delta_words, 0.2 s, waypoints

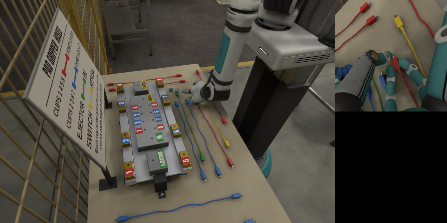R 133 640 723, -20 67 71, 18 74 -65, 21, tips 0 -9 147, 112 -36 130, 14 18 147, -14 18 147, -112 -36 130. Base. Camera 668, 1 73 69, 100 -1 0

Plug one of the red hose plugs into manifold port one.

R right 0 tipaway 0 close 11t500506496i500500499m496495497r504495497l500500499 B500500500
